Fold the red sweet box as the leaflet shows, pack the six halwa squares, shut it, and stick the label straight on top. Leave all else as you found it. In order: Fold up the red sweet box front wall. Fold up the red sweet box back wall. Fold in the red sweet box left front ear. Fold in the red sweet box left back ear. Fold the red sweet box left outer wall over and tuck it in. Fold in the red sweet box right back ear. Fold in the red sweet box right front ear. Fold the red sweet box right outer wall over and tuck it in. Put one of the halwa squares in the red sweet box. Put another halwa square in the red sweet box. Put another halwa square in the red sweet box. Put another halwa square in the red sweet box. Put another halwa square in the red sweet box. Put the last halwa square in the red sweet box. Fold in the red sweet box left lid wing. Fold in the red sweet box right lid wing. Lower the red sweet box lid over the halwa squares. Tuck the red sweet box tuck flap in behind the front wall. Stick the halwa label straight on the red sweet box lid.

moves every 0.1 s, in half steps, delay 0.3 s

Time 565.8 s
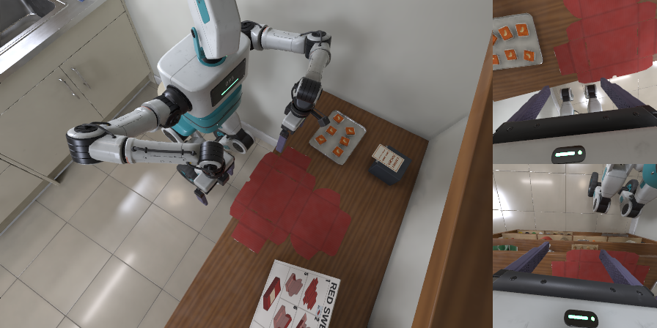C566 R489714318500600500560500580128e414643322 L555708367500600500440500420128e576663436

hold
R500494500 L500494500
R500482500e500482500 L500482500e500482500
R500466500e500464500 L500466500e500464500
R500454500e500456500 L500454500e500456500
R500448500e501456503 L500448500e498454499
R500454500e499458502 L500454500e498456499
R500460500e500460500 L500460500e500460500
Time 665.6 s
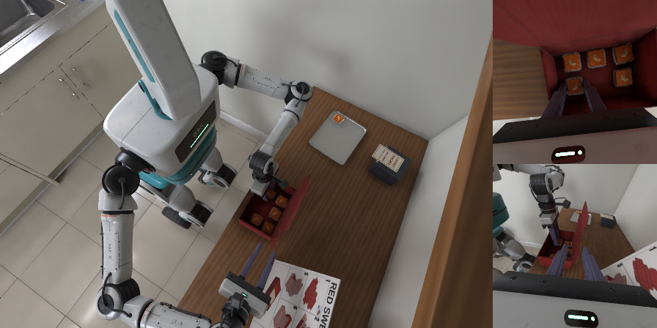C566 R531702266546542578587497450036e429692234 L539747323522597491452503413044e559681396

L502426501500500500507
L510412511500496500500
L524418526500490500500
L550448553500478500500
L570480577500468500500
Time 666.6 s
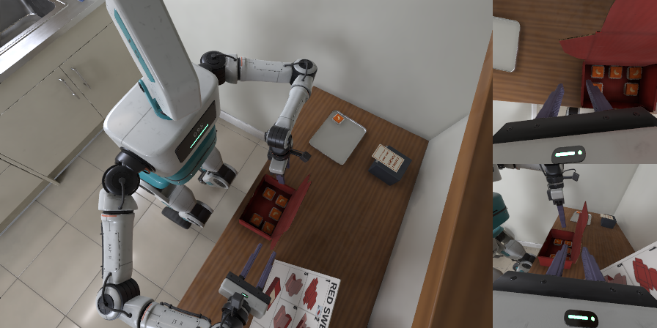C566 R531702266546542578587497450036e429692234 L554726339523597494472501404057e562671414

L582508589500464500500
L582510589501464498500
L582512589503464499500
L582512589503466499500
L582512589501466498500
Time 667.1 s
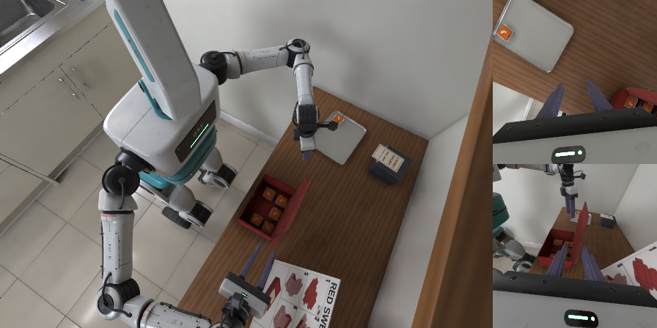C566 R531702266546542578587497450036e429692234 L577727364523597501507499400057e558672438

L582512589501466498500
L579512589501466498500
L580512588501464498500
L582512589501464498500
L582512589501466498500e501494498
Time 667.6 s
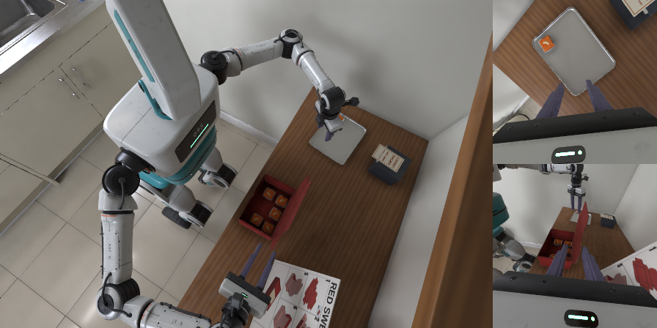C566 R531702266546542578587497450036e429692234 L600730389522597510539500408057e553673450

L576510583501468498500
L547504549499480497500
L515502514
hold
hold
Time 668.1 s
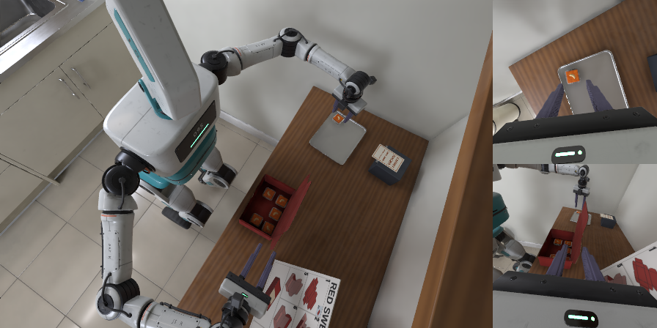C566 R531702266546542578587497450036e429692234 L622734413517597516567501426057e552673450

hold
hold
hold
L499500497
hold
hold
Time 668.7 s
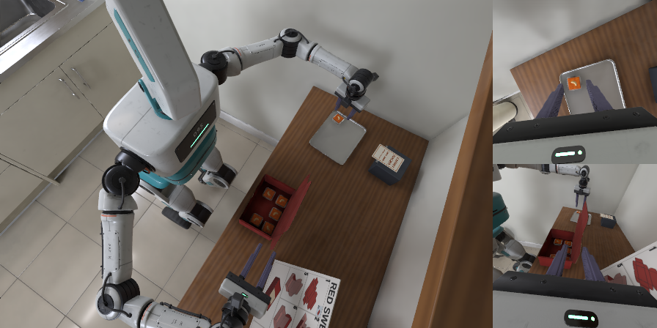C566 R531702266546542578587497450036e429692234 L624734415517597517569500428057e553673450

hold
L499536502500498500500
L498566503
L498564503502498501500
L500540500500498500497
L498520499
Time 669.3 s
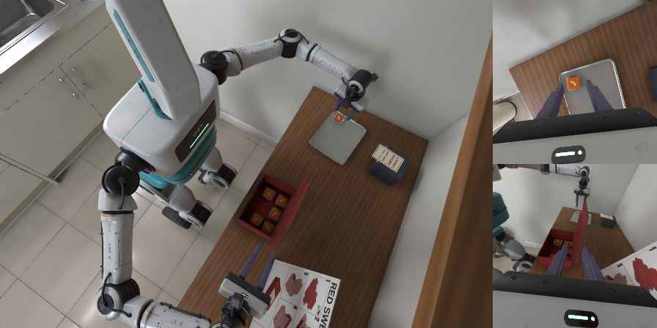C566 R531702266546542578587497450036e429692234 L624737415517597517570500428057e553674450

hold
hold
hold
L500500500500500500497
hold
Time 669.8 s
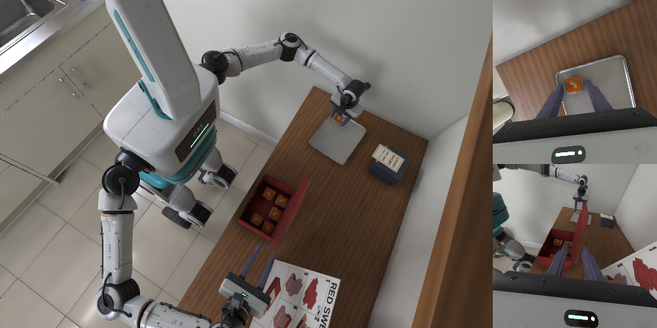C566 R531702266546542578587497450036e429692234 L623747415517597517570500429057e552677450

L500500500500500500497
hold
L500500500500500500497
hold
L500500500500500500497
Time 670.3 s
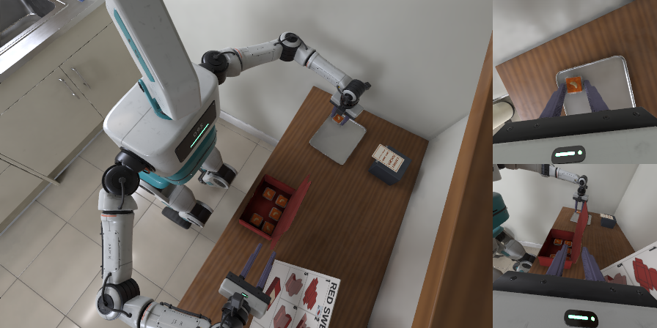C566 R531702266546542578587497450036e429692234 L623747415517597517570500429048e552677450

hold
L500500500500500500497
L500494500
L500468500
L495442492500502500500
L471442466500514500500
L444460438500524500500
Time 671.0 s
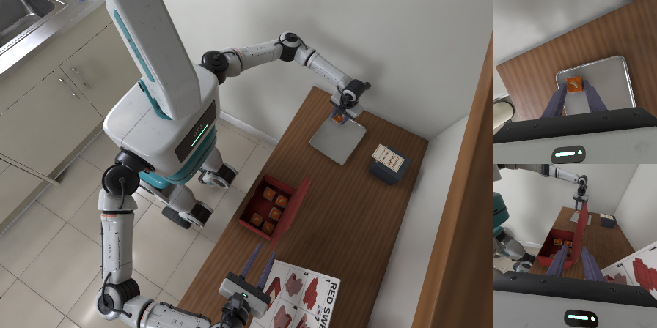C566 R531702266546542578587497450036e429692234 L623747415517597517570500429044e552677450

L428474422500530500500
L423482414501534503500
L421486411501536503500
L419486410499536502500
L418484411499534502500
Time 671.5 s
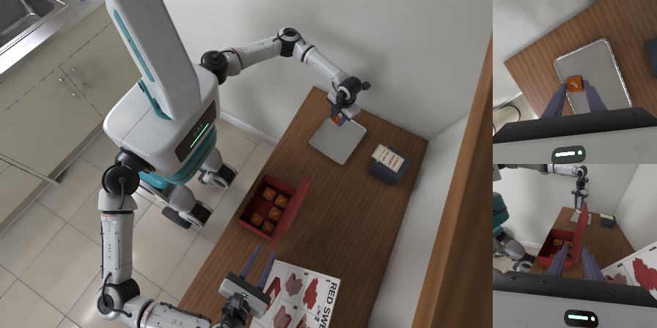C566 R531702266546542578587497451036e429692234 L613734404520597514558500419044e551674452

L419484410499534502500e517494468
L419486410499534502500e520488458
L420486412499536502500e521492450
L420486412499536502500
L421488411499534502500
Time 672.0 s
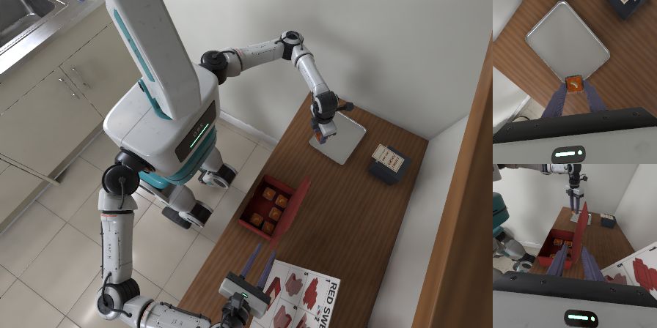C566 R531702266546542578587497451036e429692234 L590730379523597507528500404044e554673446

L421492411500532500500
L423494410500530500500
L426498409499528502500
L428502410499526502500
L428504410499526502500
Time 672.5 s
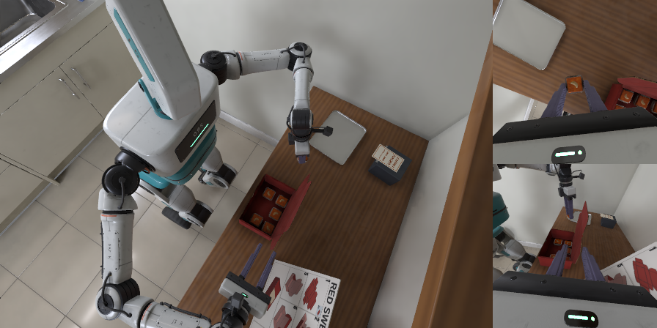C566 R531702266546542578587497450036e429692234 L568726355525597499495500400044e560672429

L428506410499526502500
L428506410500526500500
L430506411500526500500
L435514417497524501500
L444520429497520501500
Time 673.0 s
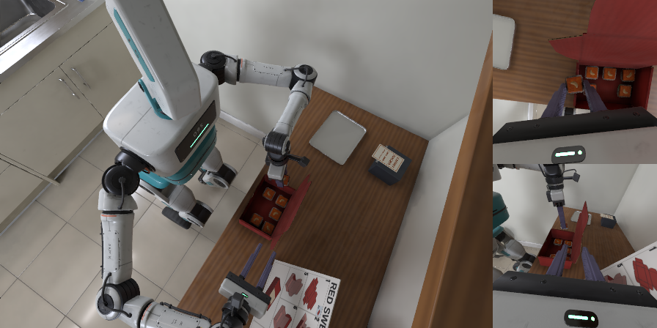C566 R531702266546542578587497450036e429692234 L548727330523597493470500405044e561672403

L468514460
hold
L500500500
hold
hold
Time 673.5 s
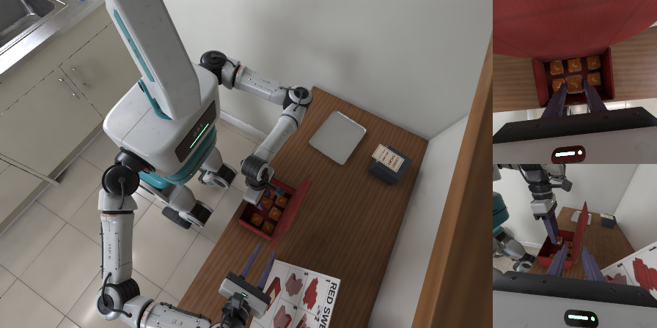C566 R531702266546542578587497450036e429692234 L532731310521597490452501412044e555673382

L502500501500502500500
L502524501500502500490
L500568500500500500490
L498584499500498500490
L500566500
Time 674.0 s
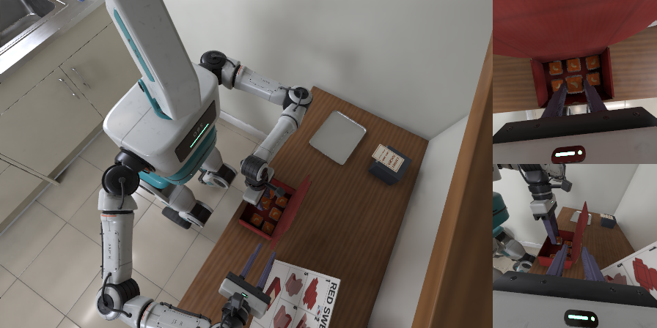C566 R531702266546542578587497450036e429692234 L532731310521597489452500412044e556673382

R512506500503500507500 L500538500500500500515
R530516501509498517500 L500516500500500500506
R542524516509496520500 L500484500
R538530541506498510500 L500442500
R532532559 L502416504498498503478
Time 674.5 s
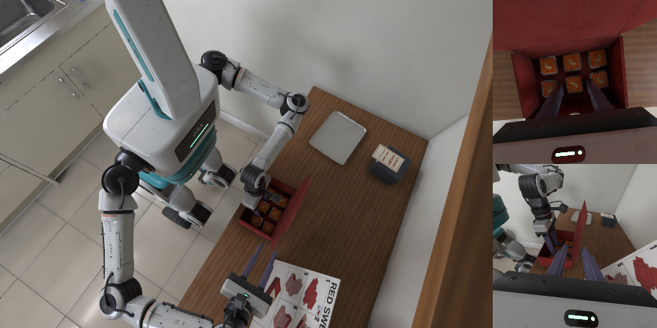C566 R532703266544542579587501451036e431692234 L532747310521597489452500412059e555681383

R530532562 L507410511496490507500
R531528558 L518430525491472515500
R526528550 L527460537485450528500
R518518536500502500464 L534480548479436539500
R509508517 L536486552478432541500
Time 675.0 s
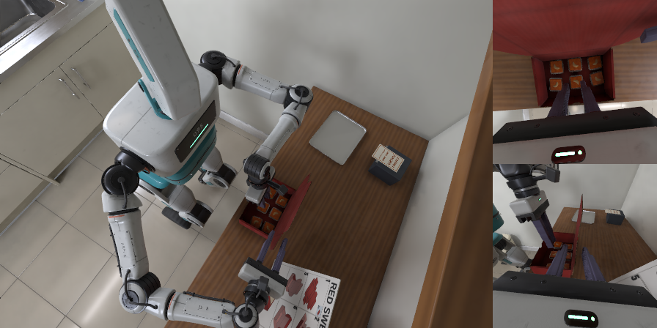C566 R542712279540542581587509452036e442696237 L533729312518598487458496409029e556674384

R501502503500500500500 L536486552478432541500
L536486552478432541500
L538486553480432542500
L538486553480432542500
L536488552479432539500
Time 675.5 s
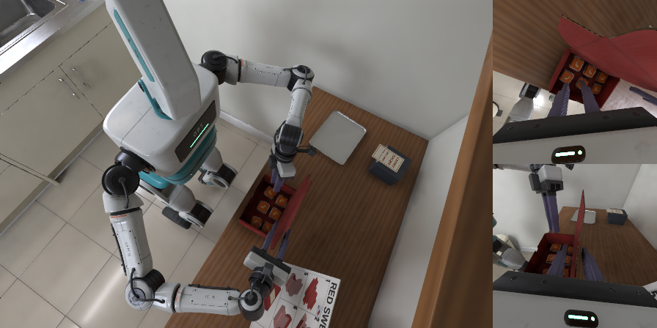C566 R545715285541542581587509452024e444699239 L543723325495596471523473407029e561679412

L537488550479432539500
L540486547478432541500
L540486542478432541500
L543488530476444539500
L546486516470464538500
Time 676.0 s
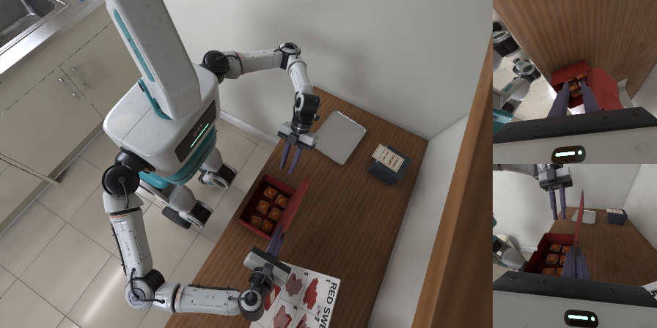C566 R545715285541542581587509452002e444699239 L554720340487583445584479449029e554684445

L555486498461488535500
L562488479455514529500e506554474
L564490466451528524500e527582432
L553490462454528519500
L545490464460524516500
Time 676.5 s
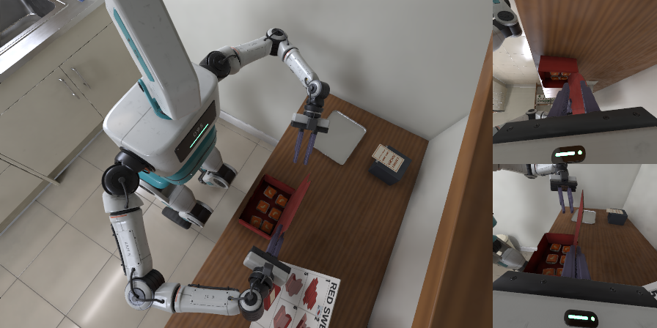C566 R545715285541542581587509452001e444699239 L567716344482558420598506482029e542684463

L542492465464524513500
L535494469471520510500
L515496483485510505500
hold
hold
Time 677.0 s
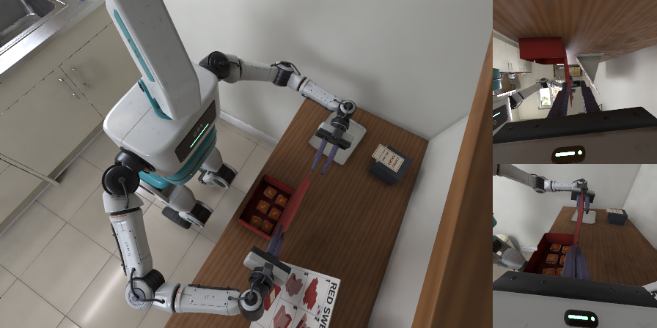C566 R545715285541542581587509452001e444699239 L581713335454518413589510455029e550702439

hold
hold
hold
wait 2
L480500472
L459500448
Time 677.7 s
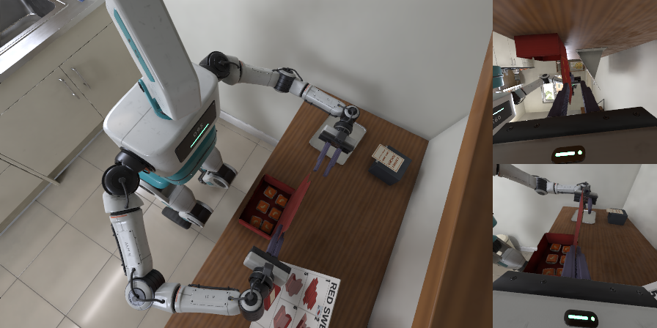C566 R545715285541542581587509452001e444699239 L582713333451514414587509452029e552704432

L450498463
L450496494
L449496500
L450496486
L460498474
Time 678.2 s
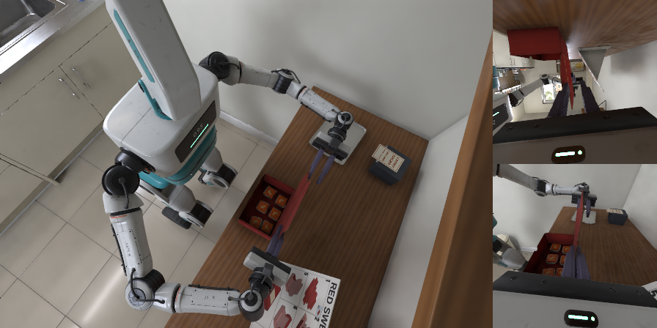C566 R545715285540542581587509452001e444699239 L574713326451514414587509452028e550706433

L472498465
L486500461
L495500465500500500471
L500502477
hold
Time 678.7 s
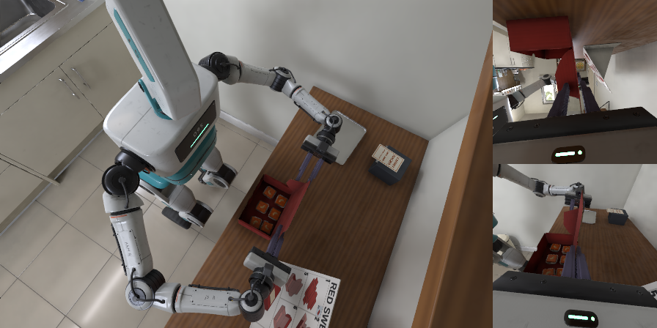C566 R545715285540542581587509452002e445699239 L563712321451514414587509452029e548708437

hold
hold
hold
hold
hold
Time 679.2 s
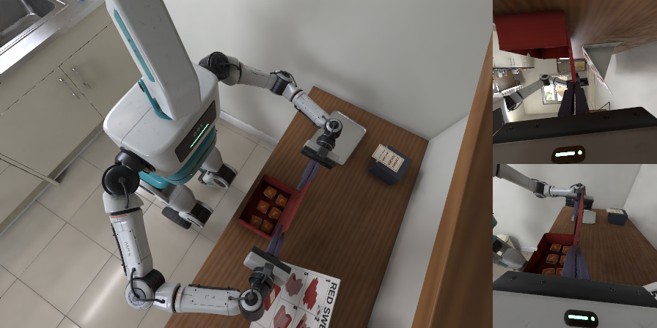C566 R545715285540542581587509452002e444699239 L563712317451514414587509452004e549709433

R500500500500500500517
hold
hold
R498498499
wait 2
R498498492
R480478455
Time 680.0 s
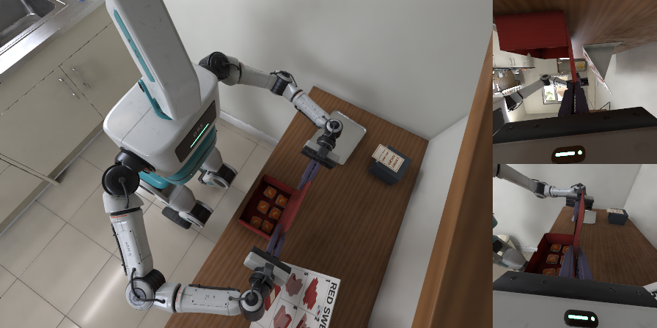C566 R545715285540542581587509452018e445699239 L563712317451514414587509452004e549709433

R459456417
R448448399
R452456404498504499482
R480492437497524498500
R509532473494546494500
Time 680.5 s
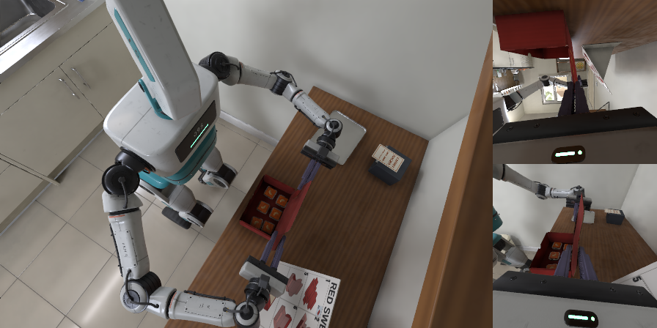C566 R541710275541542581587509452018e441696237 L563712317451514414587509452004e549709433

R520552491492554490500
R521546496493552491500
R523528521497532493500
R519508546499512497500
R490498555
